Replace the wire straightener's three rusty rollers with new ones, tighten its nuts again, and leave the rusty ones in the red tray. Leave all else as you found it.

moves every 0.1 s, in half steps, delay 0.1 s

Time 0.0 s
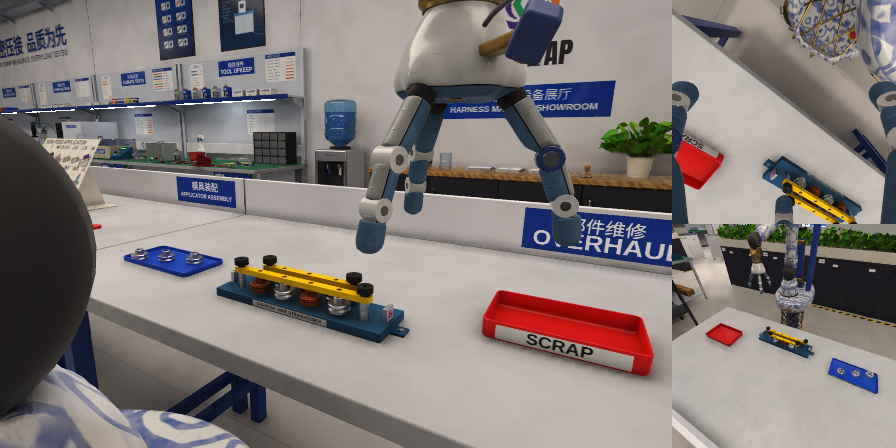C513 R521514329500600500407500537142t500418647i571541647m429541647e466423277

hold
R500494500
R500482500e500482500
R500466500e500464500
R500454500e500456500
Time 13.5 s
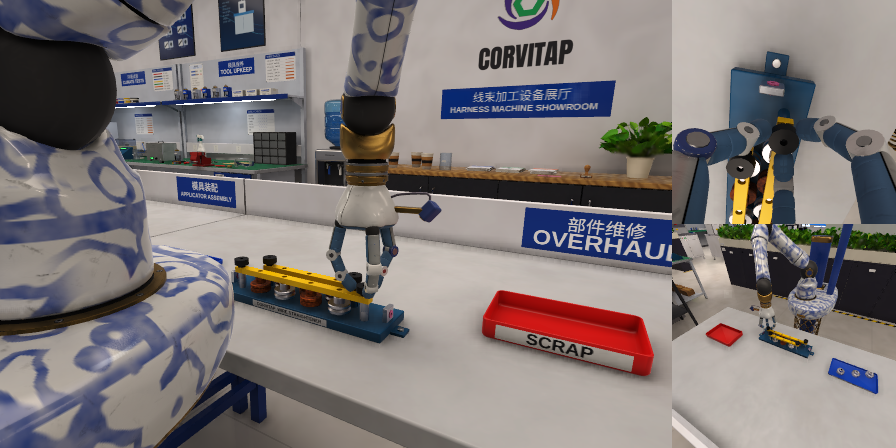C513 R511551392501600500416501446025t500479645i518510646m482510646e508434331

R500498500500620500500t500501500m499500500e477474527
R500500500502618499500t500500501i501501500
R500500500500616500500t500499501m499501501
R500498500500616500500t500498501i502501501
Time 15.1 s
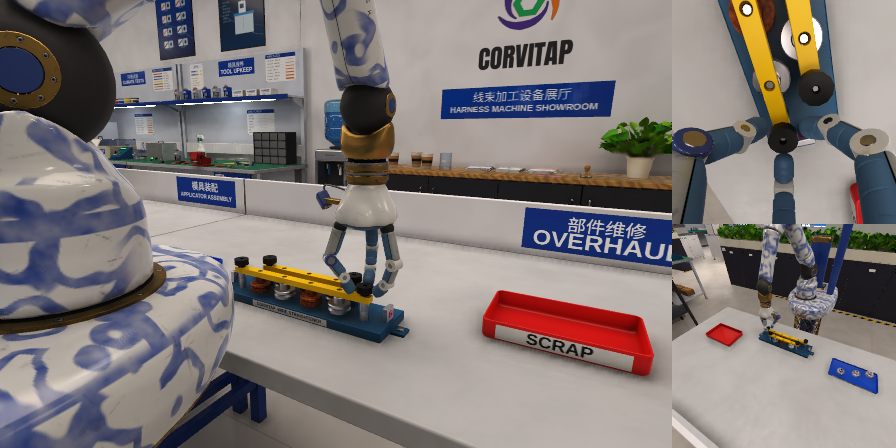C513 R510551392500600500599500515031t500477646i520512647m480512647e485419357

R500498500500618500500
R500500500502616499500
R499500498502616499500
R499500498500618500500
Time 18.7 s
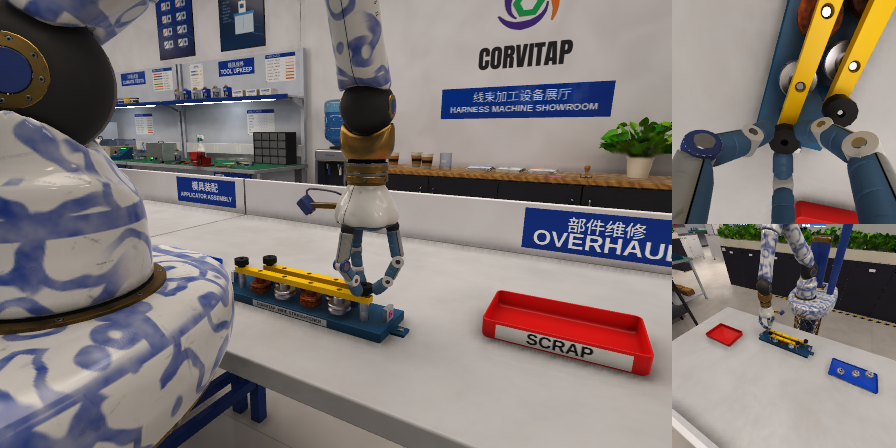C513 R510552392500600500562500579019t500483646i515509647m484508646e489421352

R498498501500382500500
R498498501500380500500
R498498501500382500500
R498498501500380500500e532520465
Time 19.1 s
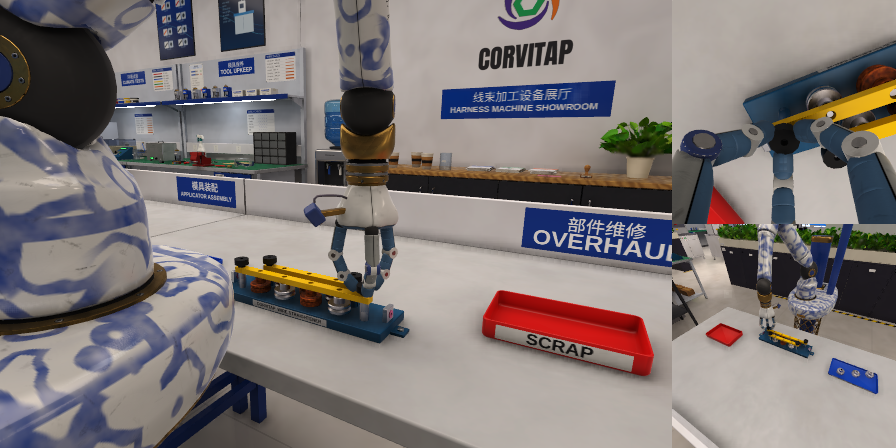C513 R511551392500600500477500597019t500483646i515509647m485508646e495423345

R500498500498382501500
R500498500500382500500i479487487m521493489
R497498499500382500500
R497498499500380500500
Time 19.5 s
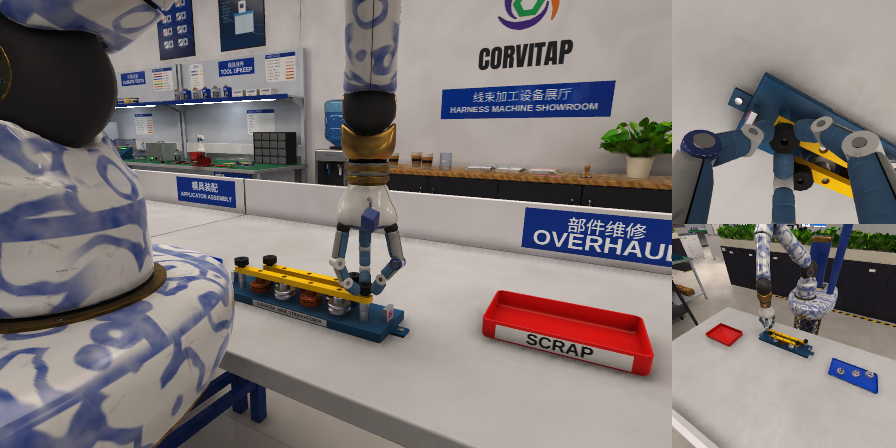C513 R511551392500600500410500543019t500483646i516508647m485508646e502428338

R499498498500382500500e528530466
R499498498500382500500
R499498498500382500500
R500498500500382500500
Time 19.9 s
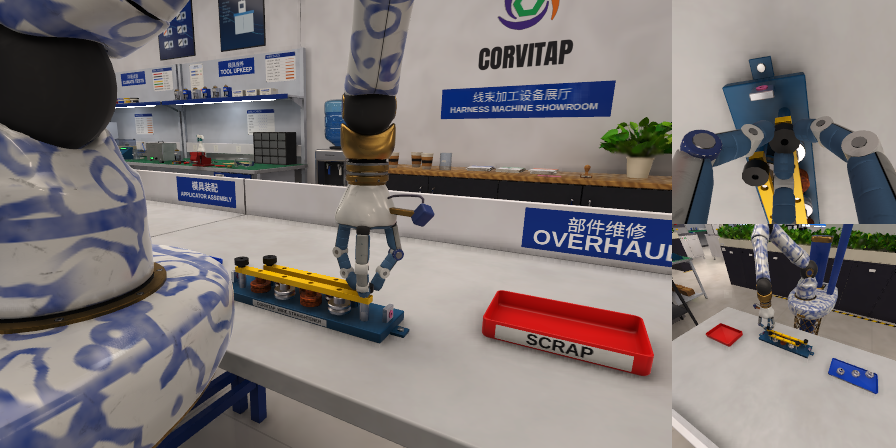C513 R511551392500600500410500456019t500483646i516508647m485509646e508434331

R500498500500390500500e522530474
R500498500500430500500
hold
hold
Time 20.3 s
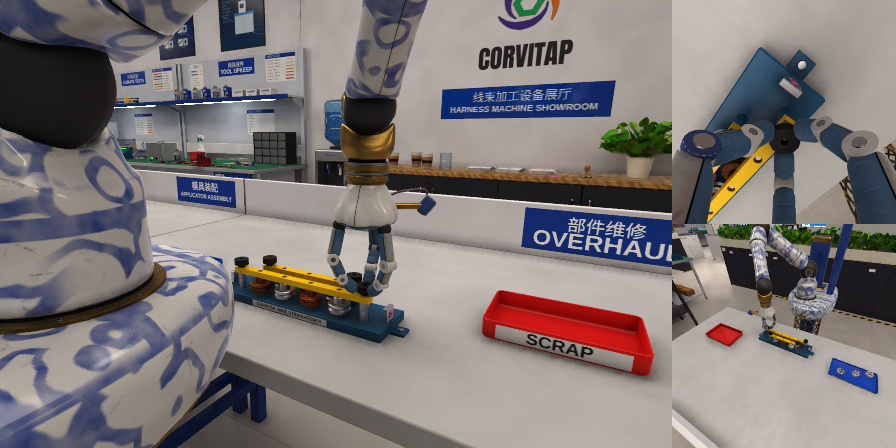C513 R511551392500600500464500407019t500483646i516508647m485509646e512439327

hold
R500498500500502500500t500508497i489494494m511496495
R500496500500506500500t500501500i499500500m501500500
R500496500500510500500t500499500i501500500m499500500
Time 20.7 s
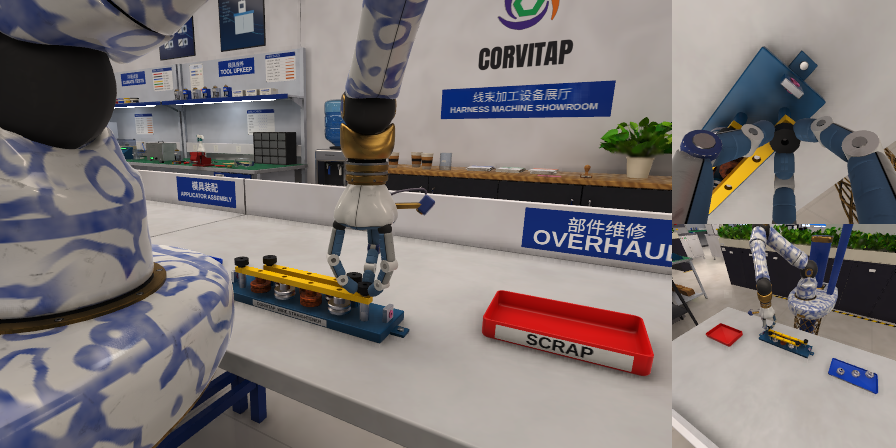C513 R511551392500600500464500407019t500483646i516509647m485509646e512439327

R502498499500518500500t500498500i501501500m499501500
R502500499500556500500t500498499i501501499m498501499
R499500498500596500500t500498499i502501499m498501499e483476518
R497498499500614500500t500497500i503502500m497501500
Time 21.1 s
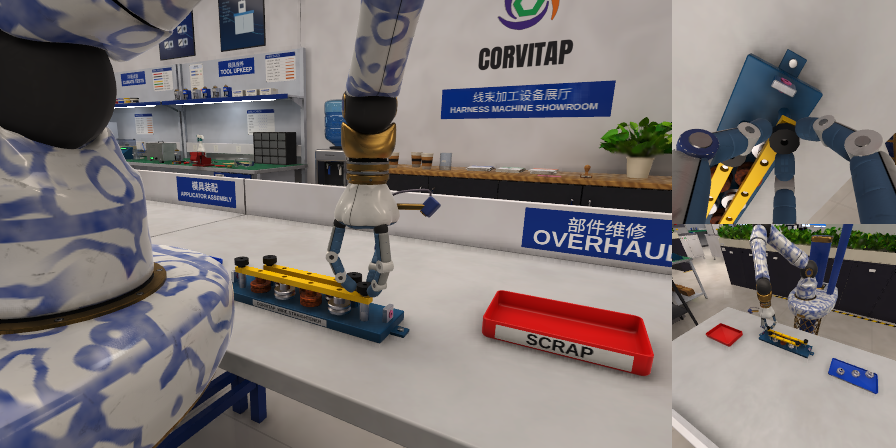C513 R511551392500600500437500422024t500480646i518509647m483511646e511437328

R500500500500618500500t500499500i502501500m498501500
R500500500500620500500t500499500i502501500
R500498500500618500500t500499500i501501500m499500500e475474528
R500498500500618500500m499500500
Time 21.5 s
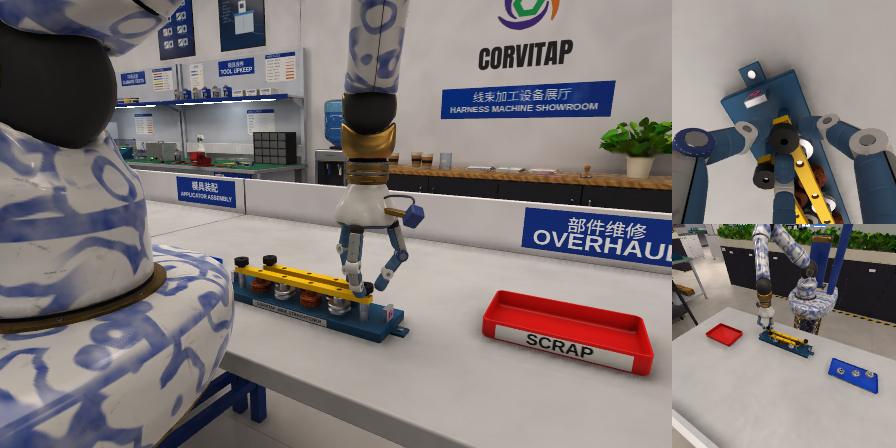C513 R511551392500600500400500499029t500478646i520511647m481512646e505431334

R500500500500618500500i500501500
R500500500500618500500
R500498500500618500500e473482529
R500498500500616500500
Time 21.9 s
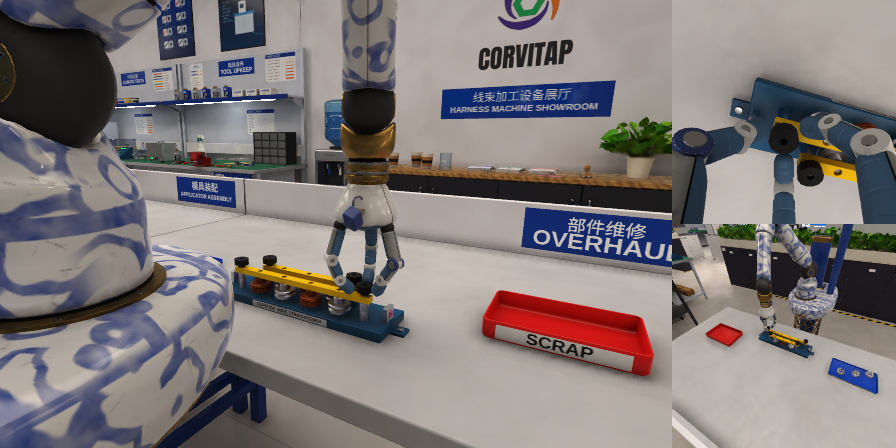C513 R510551392500600500436500577030t500477646i521512647m480511646e499425341

R500500500500618500500
R500500500500618500500
R500500500500618500500
R500498500500618500500
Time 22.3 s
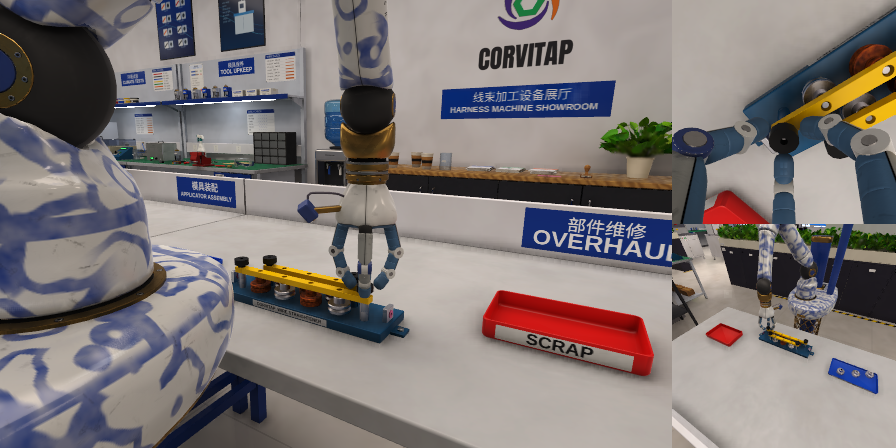C513 R510551392500600500520500598030t500477646i521512647m480511646e493422347

R500498500500616500500e479492523
R500500500500618500500
R500500500500618500500
R500498500500618500500
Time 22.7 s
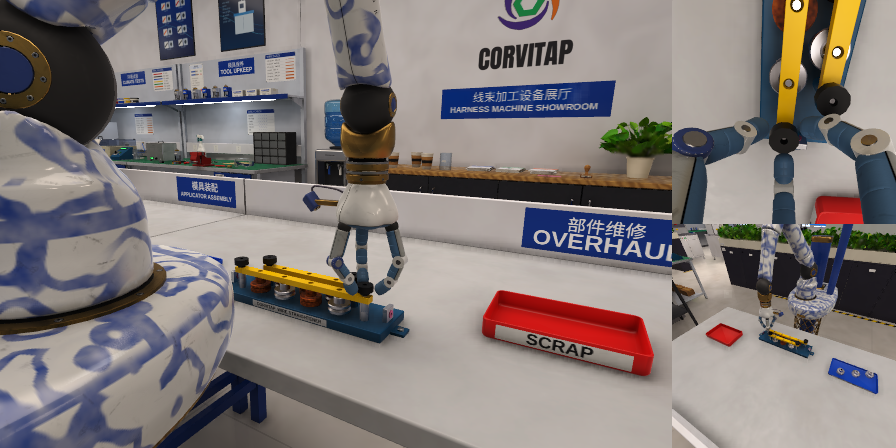C513 R510551392500600500588500547030t500477646i521512647m480511646e488420353

R500498500500618500500
R500500500500618500500
R500500500500618500500
R500500500500618500500
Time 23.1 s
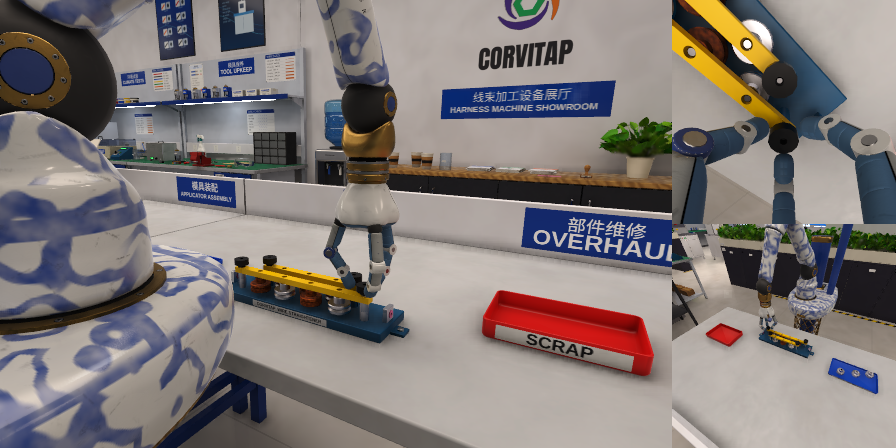C513 R510551392500600500592501460030t500477646i521512647m480511646e483419360

R499500498500616500500e481498522
R499500498500618500500
R500500500499618498500
R500500500499616498500
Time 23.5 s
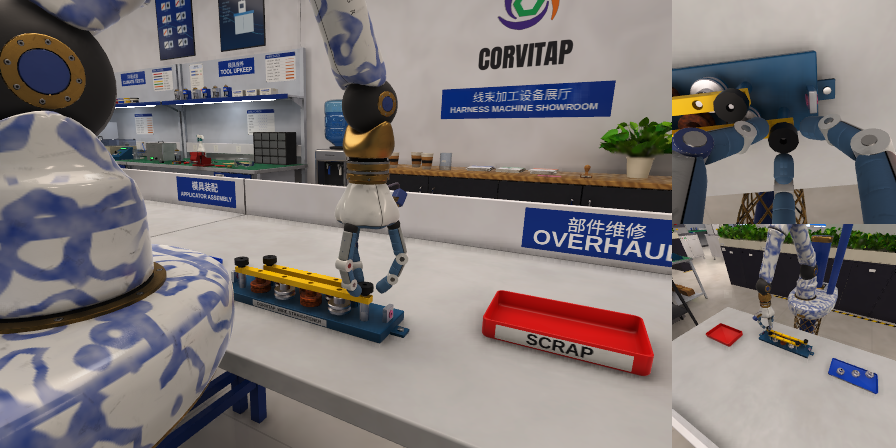C513 R510551392499600501527501404030t500477646i521512647m480511646e478419365

R500500500500618500500
R500500500500618500500e481504522
R500500500500608500500
R500500500500568500500
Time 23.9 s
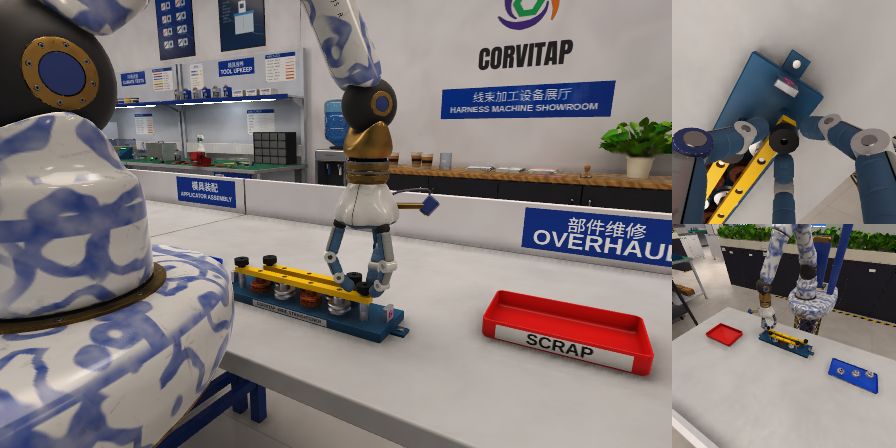C513 R510551392499600500443500418030t500477646i521512647m480511646e473419371

R500498500500526500500
hold
hold
R500500500500500500500t500502500i497498500m502499500
R500502500500502500500t500504500i496497500m504498500
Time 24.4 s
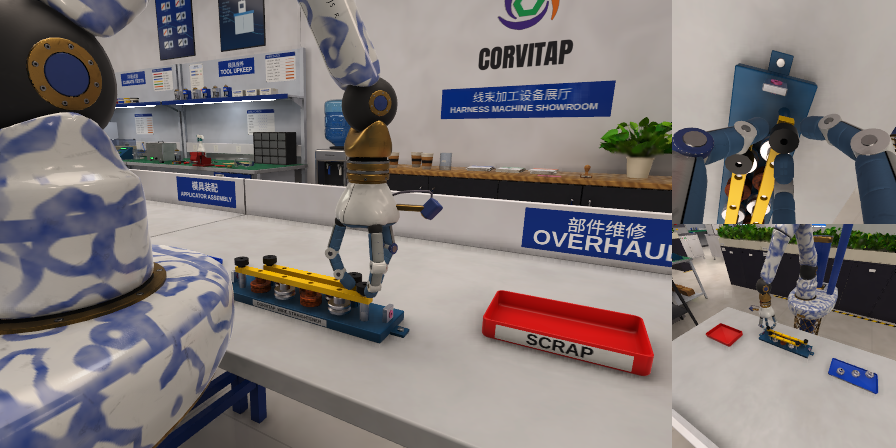C513 R510551392499600501427500431030t500477646i521512647m480511646e471420372

Ri496497500
R500500500499496498500t500504501i495497500m504498500
R500498500500494500500t500504501i498499500m502499500
R500500500500486500500t500502500i500500499m499500500
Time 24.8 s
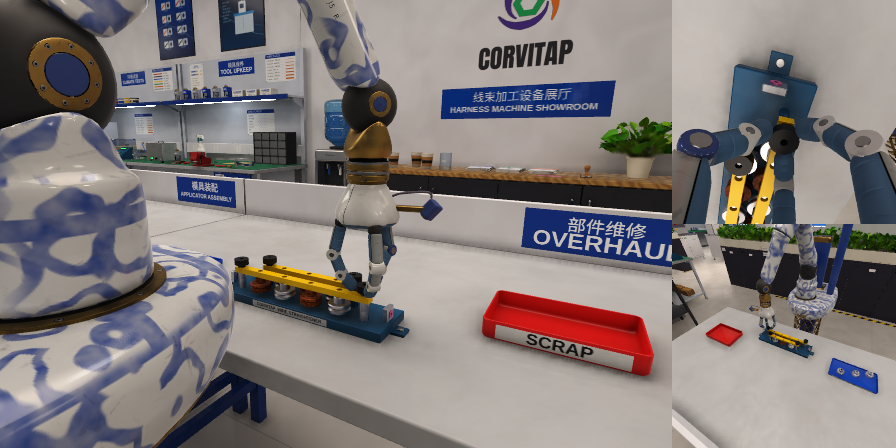C513 R510551392500600500427500431023t500481646i517510647m483510647e471420373

R500500500500446500500t500505497i491495495m508496496
R499500498500404500500t500511494i483490491m516491492
R499500498500386500500t500516492i479488488m521488488
R498498501500382500500t500515492i481489489m520489488
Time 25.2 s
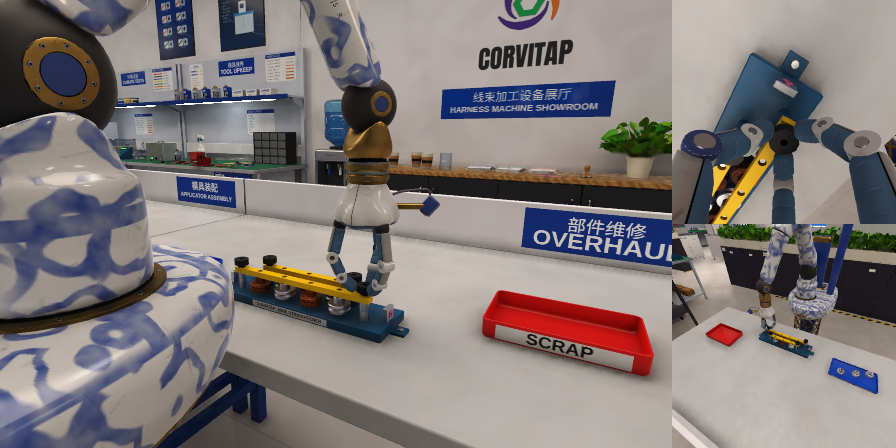C513 R510551392500600500459500409020t500482646i515508646m484509646e473419370

R498498501500380500500
R499498498500380500500
R499498498500382500500e526498469
R499498498500380500500
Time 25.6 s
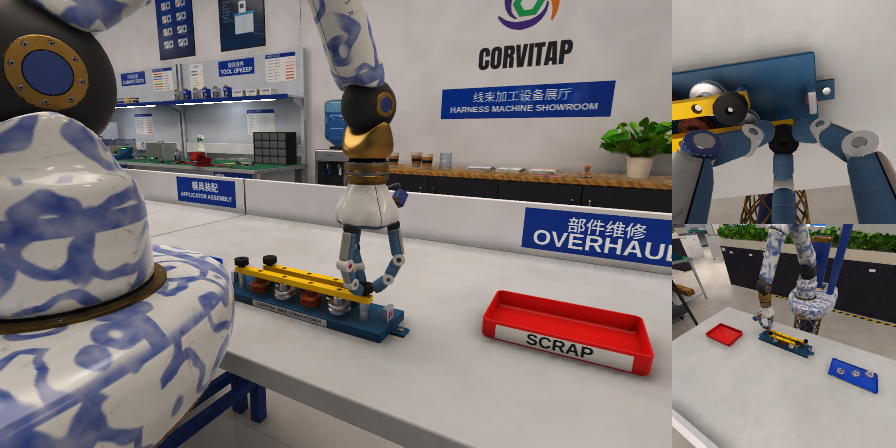C513 R510551392500600500545500411018t500483646i515507646m484508646e478419365

R499498498500382500500
R499498498498380501500
R499498498498380501500
R499498498500382500500e528504466
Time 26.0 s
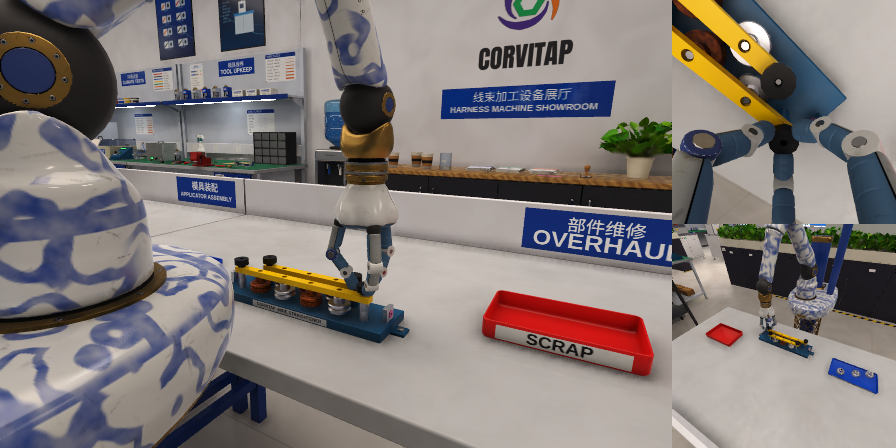C513 R510551392500600500598500480018t500483646i515507646m484509646e483419359

R501498497500382500500
R502498499498382501500
R502498499498382501500
R502498499501382502500i481492490
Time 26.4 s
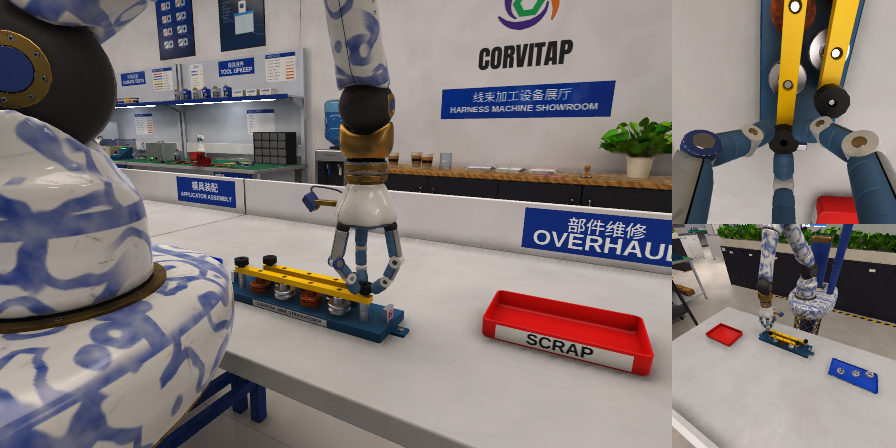C513 R510551392500600500577500564018t500483646i515507646m484509646e489420353

R502498499501382502500
R502498499500382500500
R501498502500384500500
R501498502500382500500e528518466
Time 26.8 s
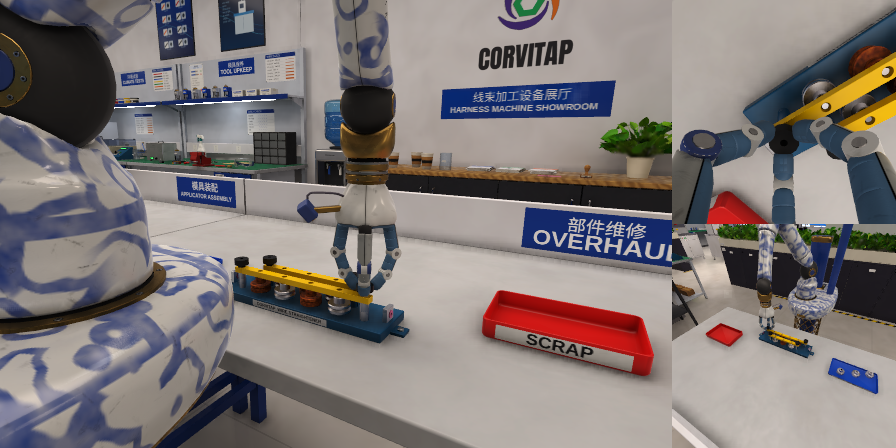C513 R510551392500600500498500600019t500483646i515508646m484509646e494422346

R501498502500380500500
R501498502500382500500
R501498502500384500500
R501498502500382500500e531524466
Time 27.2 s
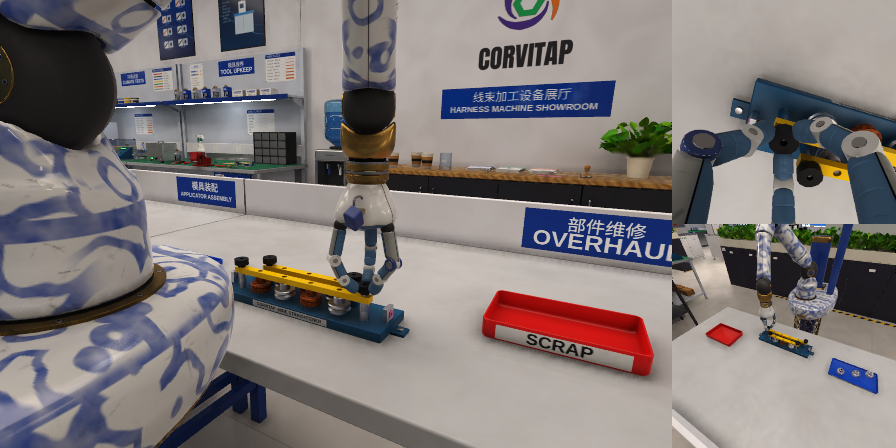C513 R510551391500600500421500561019t500483646i515508646m484508646e500426339

R499498503500382500500
R498498501500380500500
R498498501500382500500e525530468
R498498501500380500500
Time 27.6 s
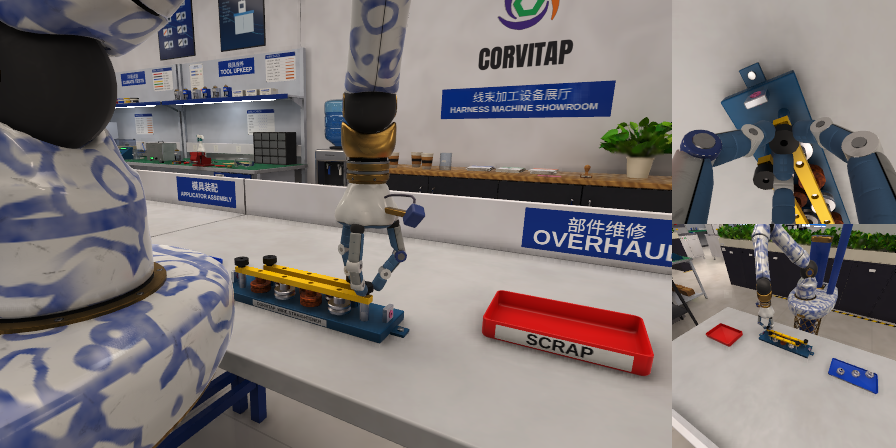C513 R511551391500600500403500477019t500483646i515508646m484509646e506432333

R498498501501380502500
R498498501500388500500
R498498501500430500500
R497498499500476500500
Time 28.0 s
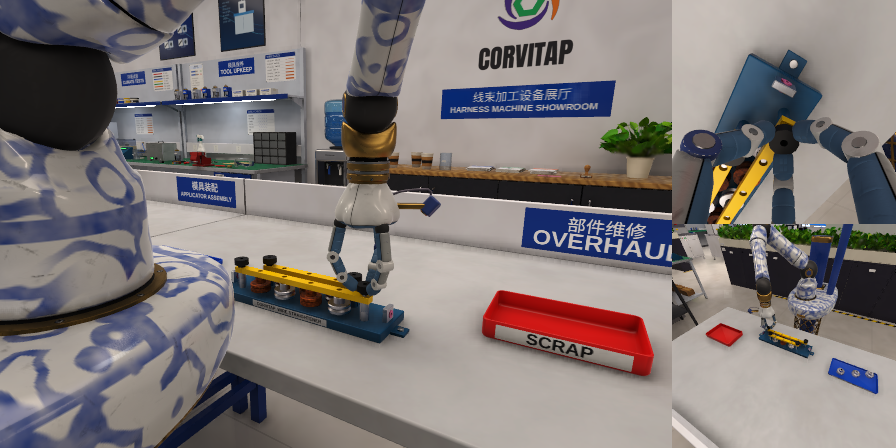C513 R511551392501600500456500410019t500483646i515508646m484508646e511438327

hold
hold
R497498499501504502500t500508496i490495495m511495495
R498498501501508502500t500501500i499500500m501500500
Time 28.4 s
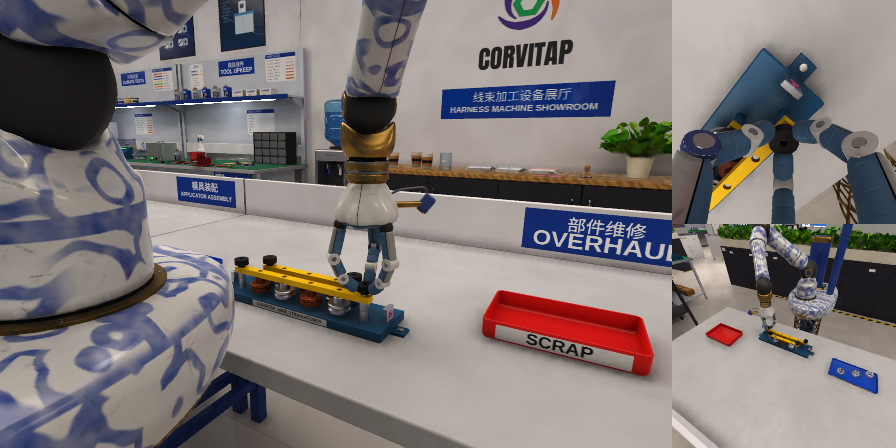C513 R511551392501600500466500406019t500483646i515508646m484508646e511439326

R498498501500510500500t500499500i501501500m499500500
R497498499500518500500t500498500i501501500m499500500e499498503
R497500499500556500500t500498499i501501499m498500499
R499500498500596500500t500497499i501502499m498501499
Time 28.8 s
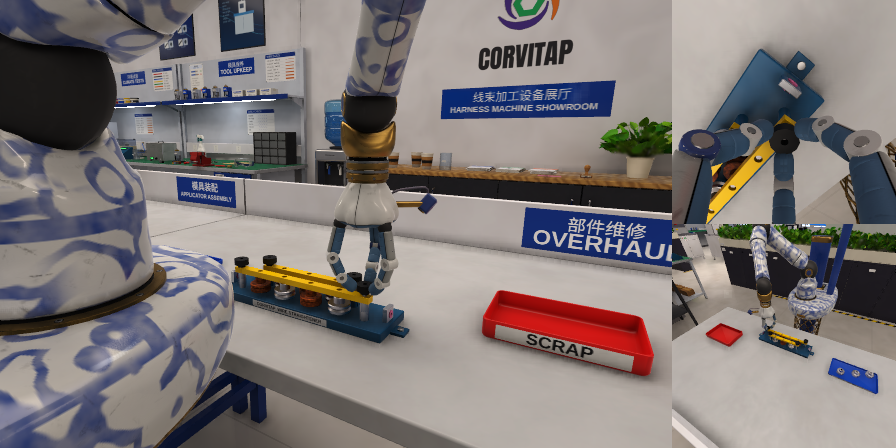C513 R511550392500600500458500409023t500481646i517509647m483510647e511439326

R500498500500614500500t500498500m497501500e477472524
R500498500500620500500m498501500
R500500500500620500500i502501500
R500500500500618500500t500499501i502501501
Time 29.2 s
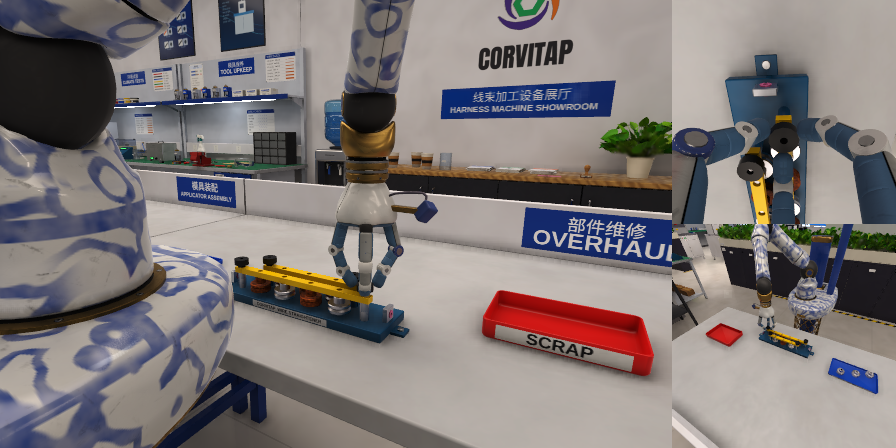C513 R511550391500600500406500466027t500478646i518511646m480510646e507433331

R500500500500618500500m500501501e475476528
R500498500500618500500
R500498500500618500500t500499500
R500498500500616500500
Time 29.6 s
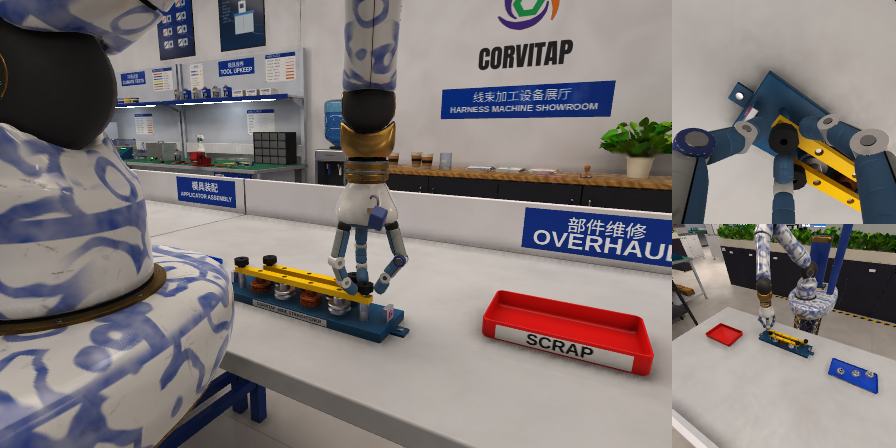C513 R511551391500600500415500552030t500477647i520512647m480511647e501427338

R500500500500616500500
R500500500500618500500e478486528
R501500502500620500500
R500500500500620500500
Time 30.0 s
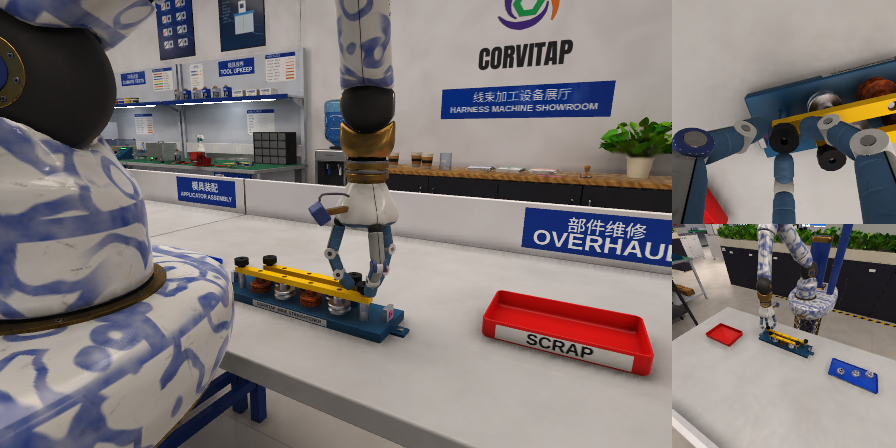C513 R510551392500600500486500599031t500477647i520512647m480512647e495423345

R500498500500616500500
R500498500500618500500
R500500500500618500500
R500500500500618500500
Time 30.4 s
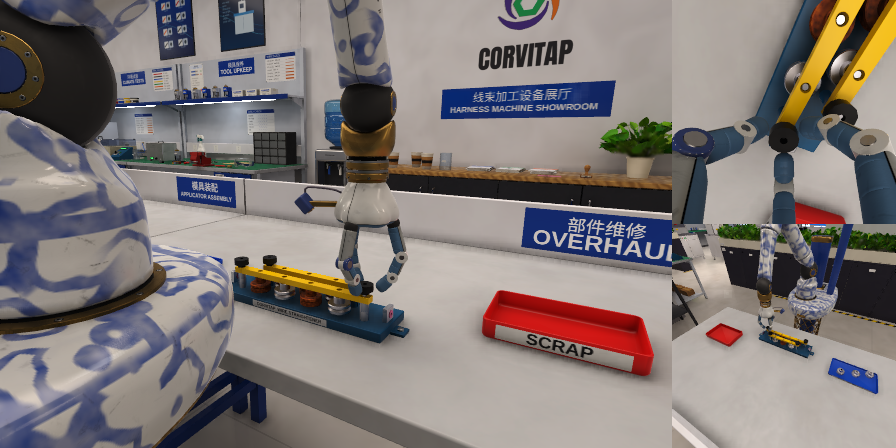C513 R510551392500600500568500573031t500477647i520512647m480512647e489420352

R500498500500618500500
R500498500500618500500e480496520
R500500500500618500500
R499500498500618500500
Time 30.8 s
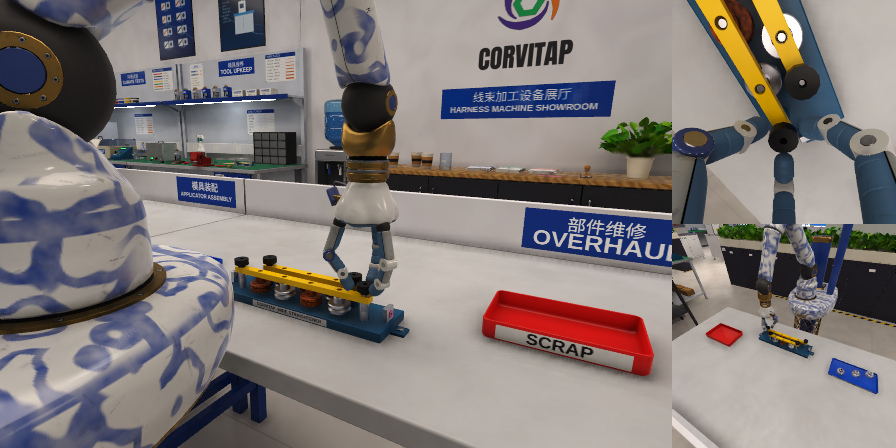C513 R510551392500600500600500493031t500477647i520512647m480512647e484419357

R500500500500616500500
R500500500499618498500
R500500500499618498500
R500498500500616500500
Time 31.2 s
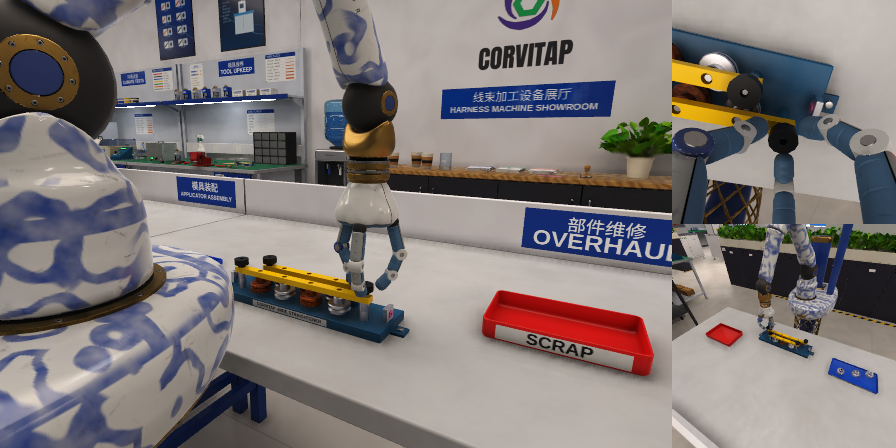C513 R510551392499600500557500418031t500477647i520512647m480512647e479419363

R499498498500618500500e482500521
R500500500500618500500
R500500500500618500500
R500500500499608498500
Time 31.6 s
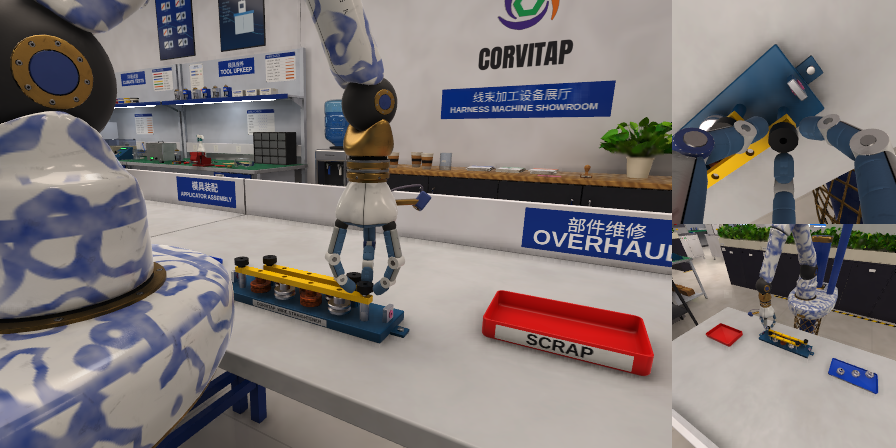C513 R510551392499600501472500404031t500477647i520512647m480512647e475419368

R500500500499568498500
R500500500500524500500
hold
hold
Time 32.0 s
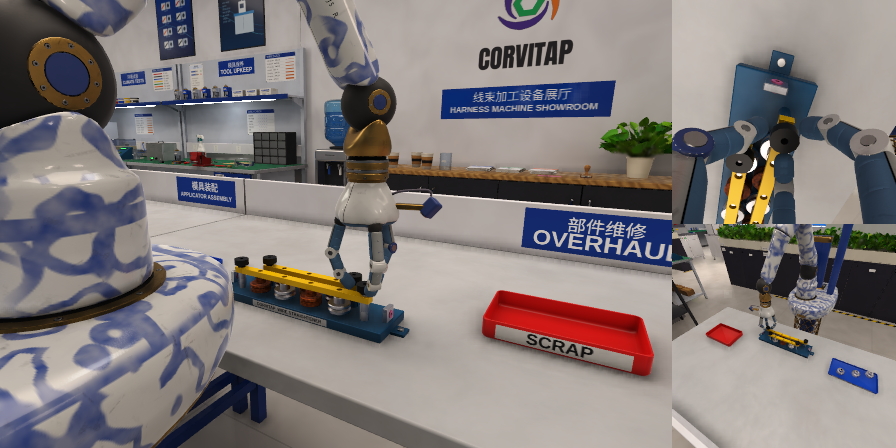C513 R510551392500600500427500431031t500477647i520512647m480512647e471420372

R500500500500500500500t500503500i497498500m503498500
R500500500500502500500t500505500i495497500m505497500
Rt500505500
R499500498500496500500t500505500i495497500e493502507
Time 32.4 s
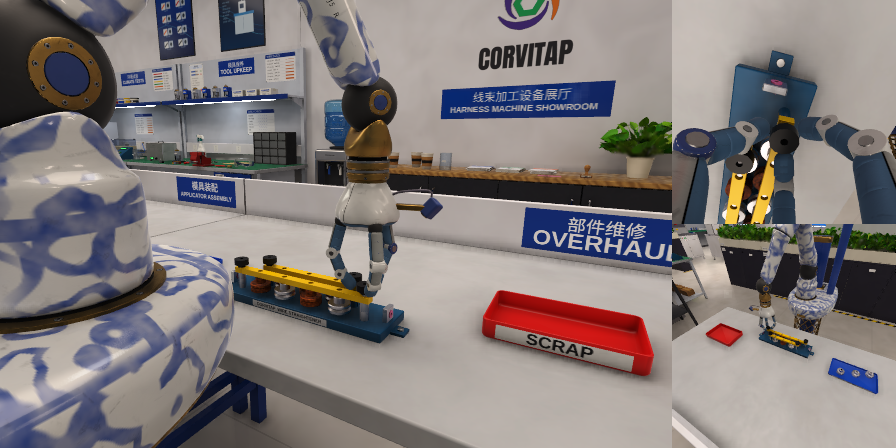C513 R510551392499600501427500432026t500479647i518510647m482511647e471420372

R500500500500494500500t500505500i499500500m500500499e493502507
R500500500500486500500t500506497i492496496m509495495
R500500500500446500500t500511494i485491491m517491491
R499500498500404500500i485490491
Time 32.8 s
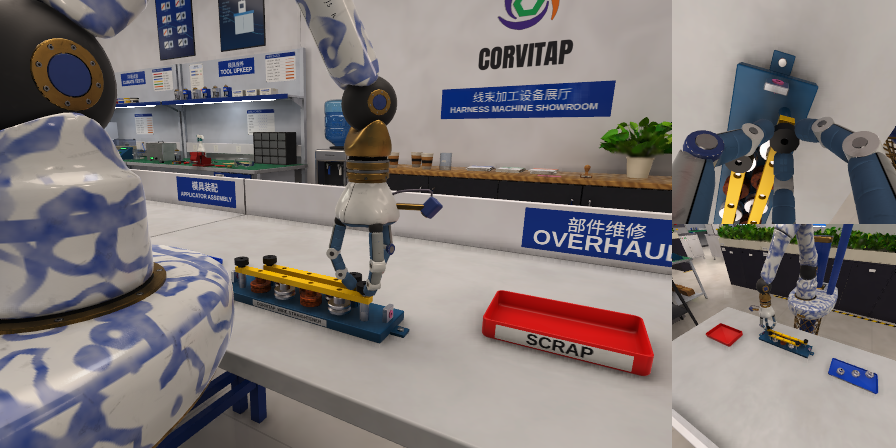C513 R510551392499600501431500428021t500482647i516510647m482510647e471420373

R500498500500386500500t500511494i485490491m517492491
R500498500500380500500t500513494i483490490m519491490
R500498500500382500500t500515493i481489489m520491489
R500498500500382500500t500515492i480488487m521490488
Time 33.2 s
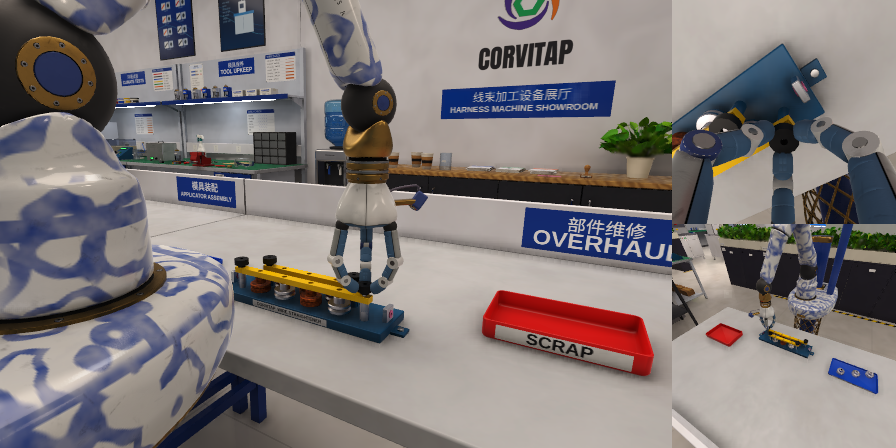C513 R510551392499600500503500400019t500483646i515509646m484508646e475419368

R500498500500380500500e527498468
R502498499500382500500i480488488
R502498499500382500500
R500498500500382500500
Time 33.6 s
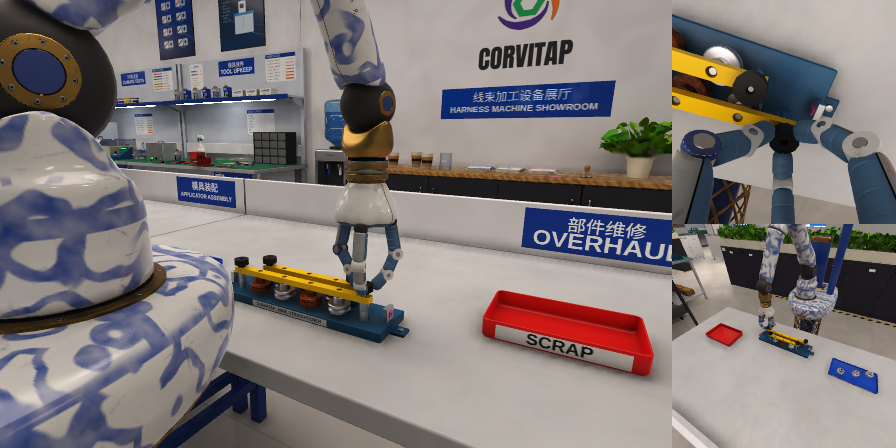C513 R510551392500600500580500440019t500483646i515509646m484508646e480419362

R500498500501380502500m522492489
R502498499501382502500
R502498499500382500500
R500498500500380500500
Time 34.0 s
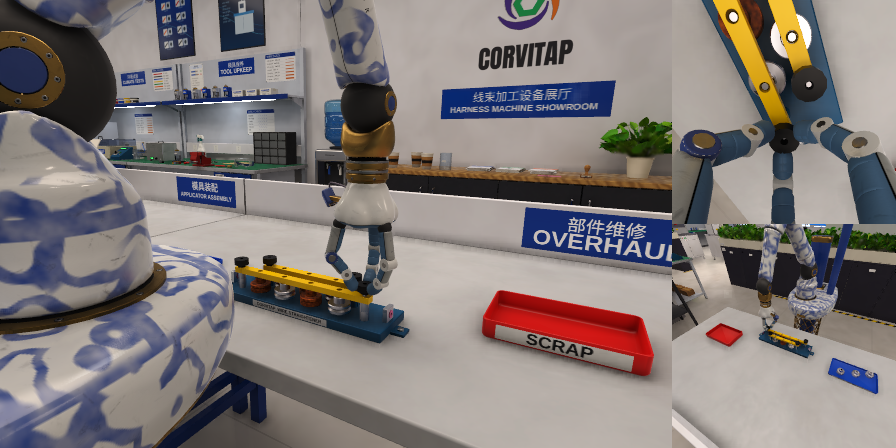C513 R510551392500600500597500524019t500483646i515509646m484508646e485419357

R500498500500380500500e527508468
R500498500500380500500
R500498500498382501500
R500498500498384501500
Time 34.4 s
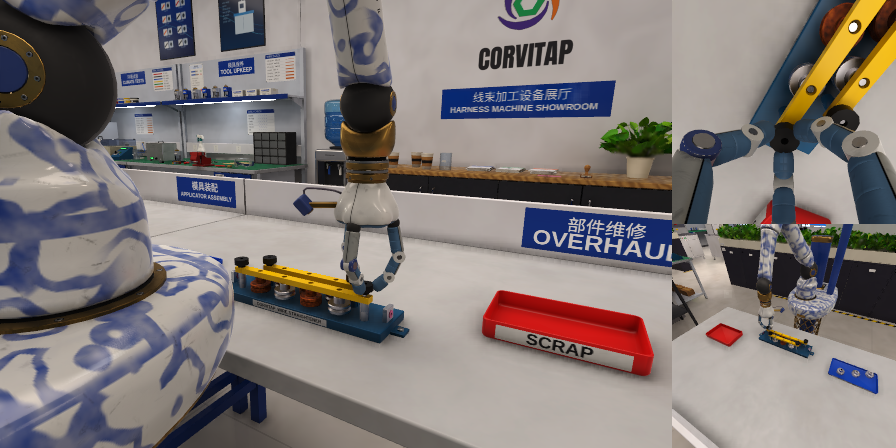C513 R510551392500600500541499591019t500483646i516508646m485509646e490420351

R500498500500382500500
R498498501500380500500e530514465
R500498500500380500500
R500498500500380500500
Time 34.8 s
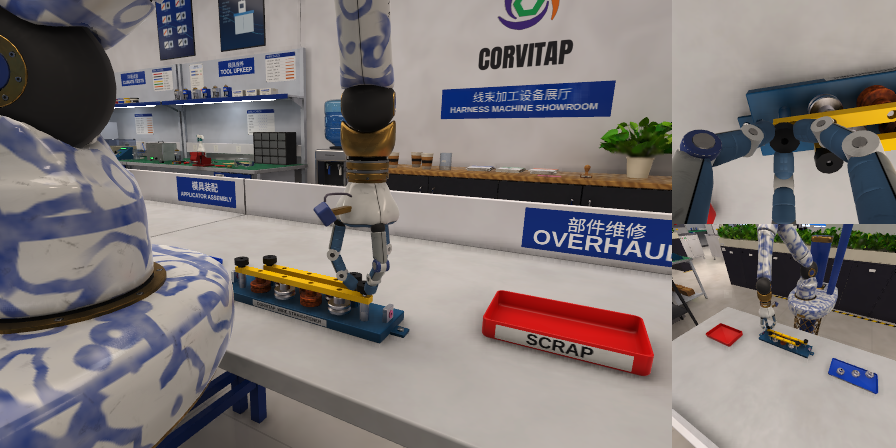C513 R511551392500600500456500590019t500483646i516508646m485509646e496423344

R497498499500382500500
R499498498500382500500
R499498498500382500500
R500498500500380500500e530530465
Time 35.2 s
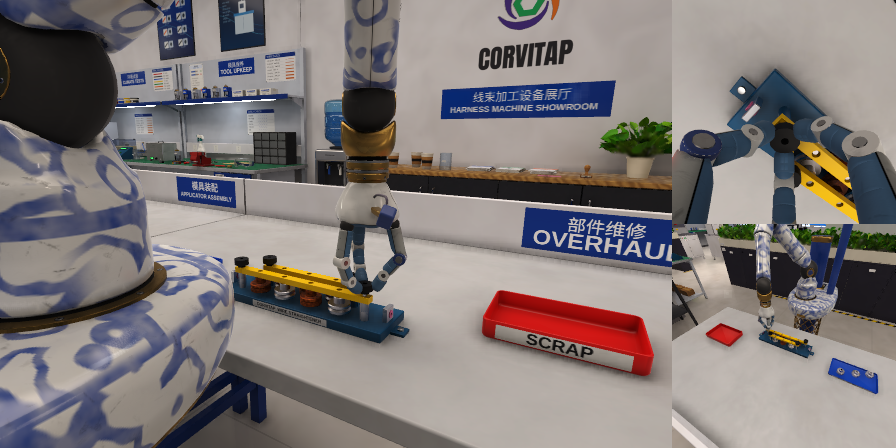C513 R511550392500600500402500521019t500483646i516508647m485509646e502427337

R500498500500380500500
R499498498500382500500
R499500498500380500500e531538466
R500502500500390500500e531542466
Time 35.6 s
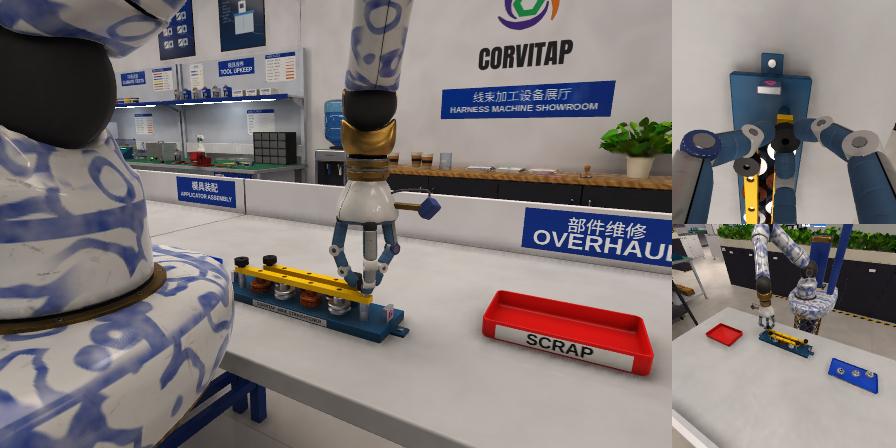C513 R511550392500600500423500437019t500483645i516508647m485509646e507433330

R500500500500430500500
hold
R500500500t500514494i478489487m520490489
Rt500509496i483493491m514493493
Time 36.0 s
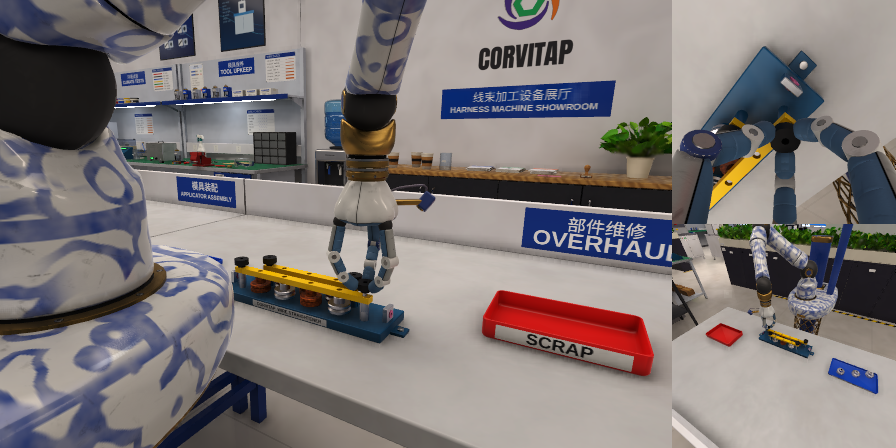C513 R511550392500600500466500406019t500483645i516508647m486509646e512439325

R500498500500500500500
R500488500t500510495i482492490m515493492
R501478502500506500500t500509496i483492491m514493493
R505474508500536500500
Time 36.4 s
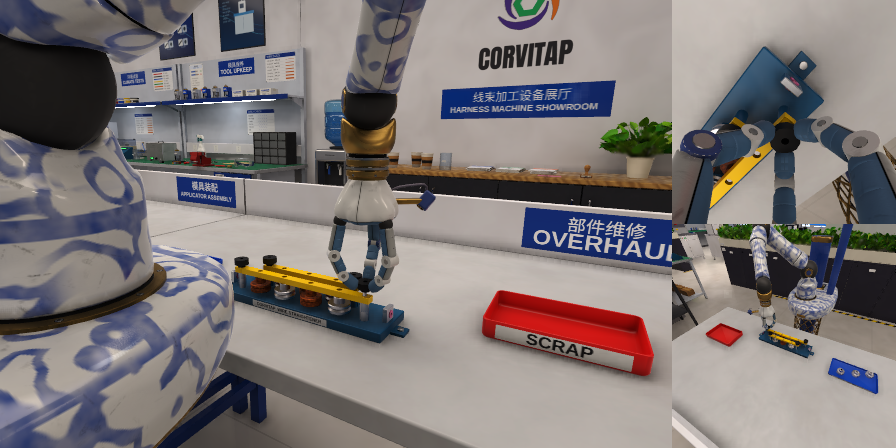C513 R511549392500600500466500406019t500483646i516509647m485509647e511438325

R513474520500568500500e486480516
R527480542500592500500t500510496i482491490m515493492e494488539
R537490562500604500500t500512494i480490488m517492490e498498560
R543504572500608500500t500514493i478489486m519491489e503510572
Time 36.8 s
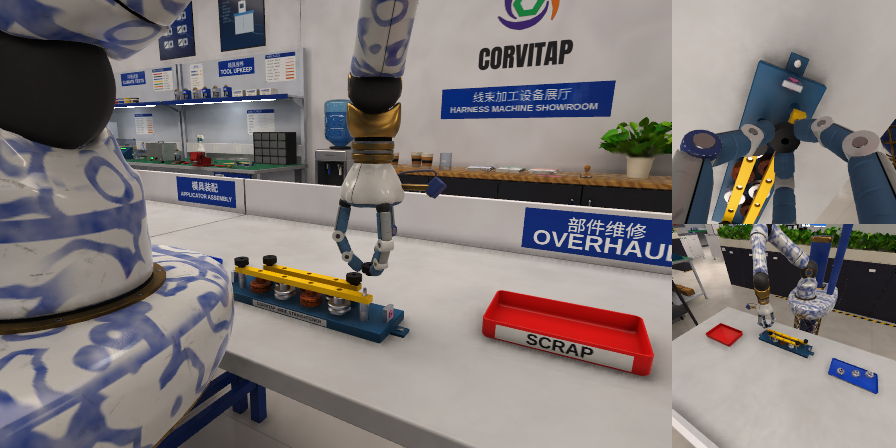C513 R514544396500600500428500431019t500483646i516509647m485509647e509435329

R542520570500602500500i477489486m520490489e509520573
R535546556501566497500e519536566
R525570539501524497500
R515578524
